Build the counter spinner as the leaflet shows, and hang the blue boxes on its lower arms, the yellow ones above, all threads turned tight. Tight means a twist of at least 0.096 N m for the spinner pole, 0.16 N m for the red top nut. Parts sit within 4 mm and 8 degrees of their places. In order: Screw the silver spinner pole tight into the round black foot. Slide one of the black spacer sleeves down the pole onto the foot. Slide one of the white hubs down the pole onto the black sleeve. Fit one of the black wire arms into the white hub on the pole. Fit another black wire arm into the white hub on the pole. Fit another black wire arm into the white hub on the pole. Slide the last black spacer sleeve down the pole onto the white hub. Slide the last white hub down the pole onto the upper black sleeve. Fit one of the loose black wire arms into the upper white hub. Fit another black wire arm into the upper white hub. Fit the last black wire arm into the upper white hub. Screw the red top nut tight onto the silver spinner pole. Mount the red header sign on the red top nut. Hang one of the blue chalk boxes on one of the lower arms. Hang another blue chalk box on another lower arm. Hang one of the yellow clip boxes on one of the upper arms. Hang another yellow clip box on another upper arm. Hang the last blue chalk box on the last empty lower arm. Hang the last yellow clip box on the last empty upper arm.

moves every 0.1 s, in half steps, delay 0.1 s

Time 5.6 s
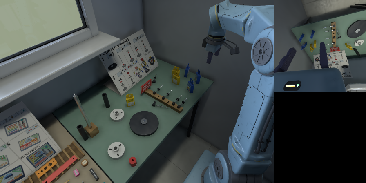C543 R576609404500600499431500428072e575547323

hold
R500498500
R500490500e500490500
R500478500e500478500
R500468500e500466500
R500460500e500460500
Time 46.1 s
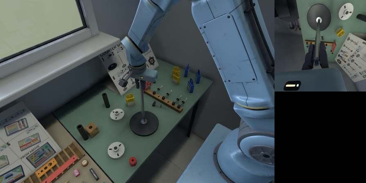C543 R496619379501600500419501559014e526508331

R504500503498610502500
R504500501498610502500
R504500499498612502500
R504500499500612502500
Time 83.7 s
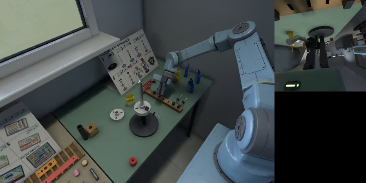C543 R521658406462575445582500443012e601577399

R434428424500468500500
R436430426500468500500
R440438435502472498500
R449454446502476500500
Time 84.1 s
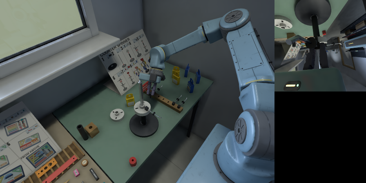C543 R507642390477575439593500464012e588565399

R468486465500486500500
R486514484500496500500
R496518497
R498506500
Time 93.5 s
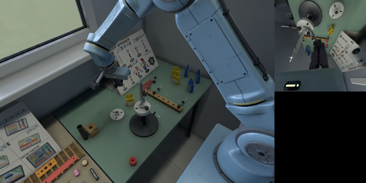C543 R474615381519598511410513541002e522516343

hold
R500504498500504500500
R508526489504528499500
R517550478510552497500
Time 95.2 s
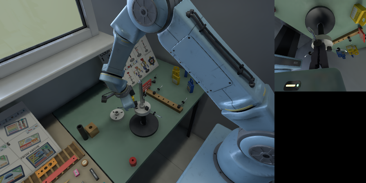C543 R485641373526596507469501595002e510525341

R502518498
R502520500498500500500
R500516502
R500510500
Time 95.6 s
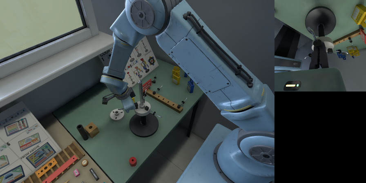C543 R486644373526596507469502595002e509526342

hold
hold
hold
R500510500
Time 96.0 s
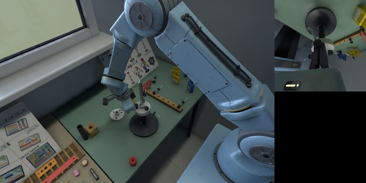C543 R486645373526596507469502595002e508527343

R500520500500500502510
R500516502
hold
R500500500
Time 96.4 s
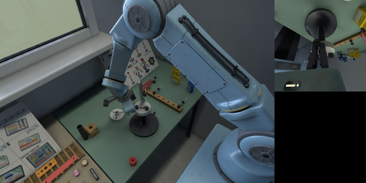C543 R486648373525597506469502595012e507529343

hold
R497500504
R497500508
R499500508
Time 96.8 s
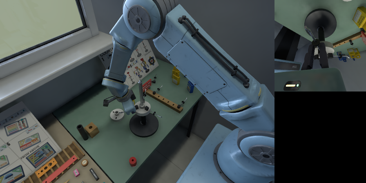C543 R485648374525597507469502595016e507529344

hold
R500500500
hold
R498496500
R494476499
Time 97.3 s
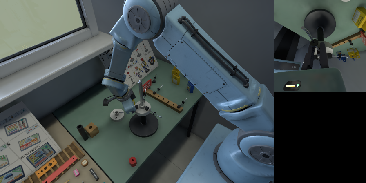C543 R485647374525597506469502595016e507529344

R484456496500498502500
R459446490492490511500
R431452486483484522528
R405476489473478533500
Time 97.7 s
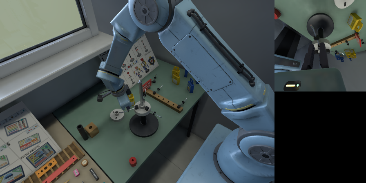C543 R478638373519598504464504593016e511525343

R381502487468472540500e516538577
R370522492470474544500
R370532494469476546500
R373540497472478545500
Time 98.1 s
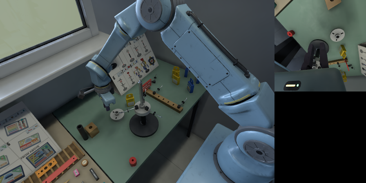C543 R453639370491598483445510583020e514532356

R377546499474478545500
R388552494476480543500
R404556491480484540500
R431552486486490530500
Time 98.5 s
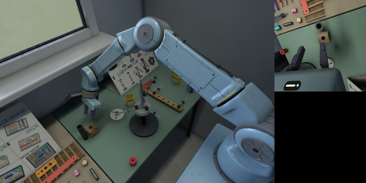C543 R425651369464584460429504571044e509562374

R458544484491494519500
R482526487
hold
R500500500500500502500
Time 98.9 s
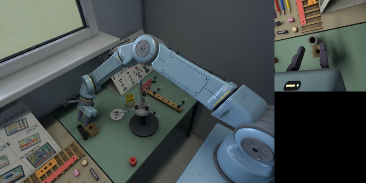C543 R419657366459579455427501569044e507572375

hold
R500502500
hold
hold
R491518495e494520499
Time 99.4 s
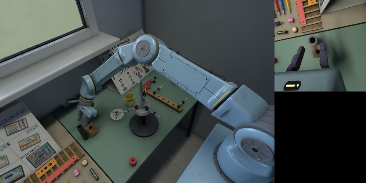C543 R419657366458579455427500569044e508572376

R482536487e485536494
R484538482e485534494
R495524481e489516494
R500512488e497502495
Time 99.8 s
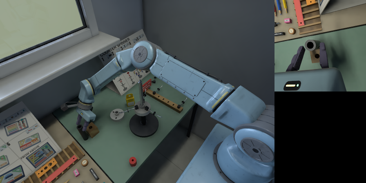C543 R416663363458579455427500568044e505578375

Re498502500
hold
R500500502500500500460
R500500500500500500460
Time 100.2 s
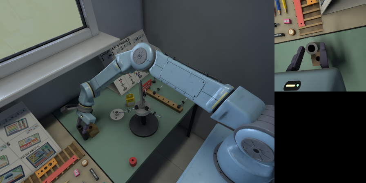C543 R416664362458579455427500569044e505578375

R500500500500500500460
R500500500500500500468
hold
hold
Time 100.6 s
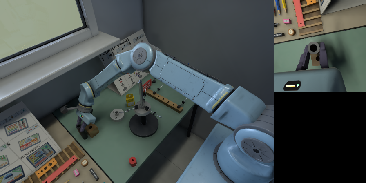C543 R416664362458579455427500569025e505578375

R500498500
R500488500
R500480500
R502478500
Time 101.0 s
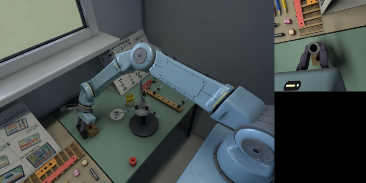C543 R416662362458579455427500569025e505576374

R502480500
R500488500
hold
hold
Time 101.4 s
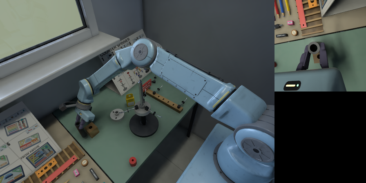C543 R416659362458579455427500569025e506574374

hold
R502474498497498504500
R509448495495494507500
R524424499495492507500
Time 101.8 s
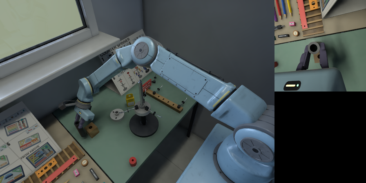C543 R417655362457578454426500568025e506573375

R538412499495490505500
R554404503498488502500
R564404507500488500500e563424513
R571404512500488498500
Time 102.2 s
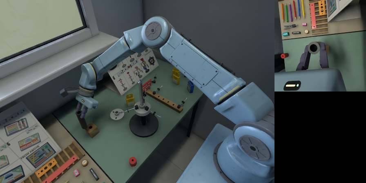C543 R426636363458575449421498562025e516559378

R575408514500490498500
R577410513500490498500
R581416515503490496500
R582418518503490496500
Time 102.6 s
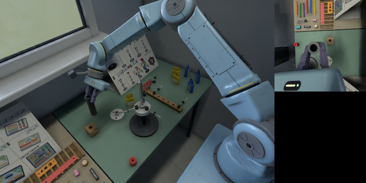C543 R443616366463576447417499556025e531542379

R584418518501490496500e572438488
R584420518501490496500e573444486
R586422520503492496500e572444478
R590424521503494496500e573446472
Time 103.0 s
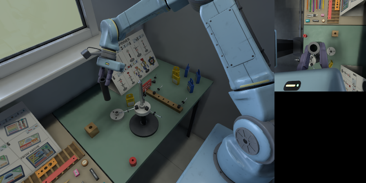C543 R463596370469578446413500550025e551525374

R592428521e573452470
R594430523500498498500e573454466
R594436521e569460465
R584456520498498500500
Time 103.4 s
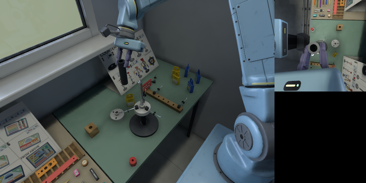C543 R481582374470579446412500548025e563516368

R572478518
R545506512
R518526504
R502522502
